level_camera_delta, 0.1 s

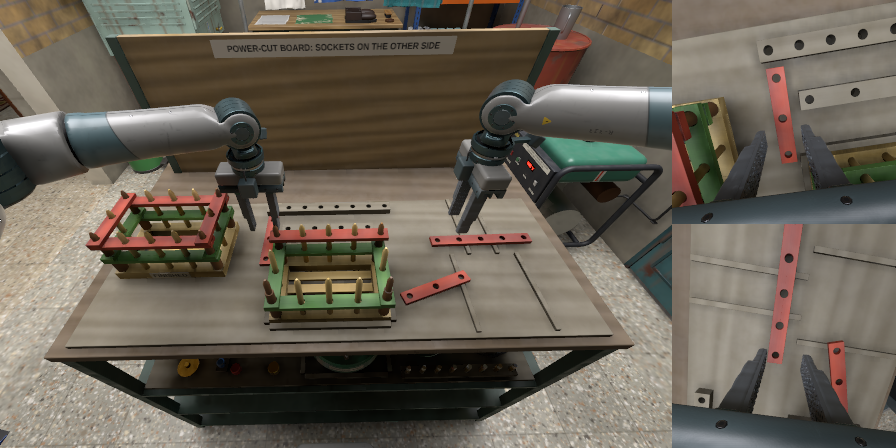R 274 476 459, -1 100 0, 3 0 -100, 46. L -177 508 477, 0 100 0, 100 0 1, 46. Base. Camera 594, -1 73 68, 100 1 0

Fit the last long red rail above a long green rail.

R563525510500500500500 L500500500 B500500500
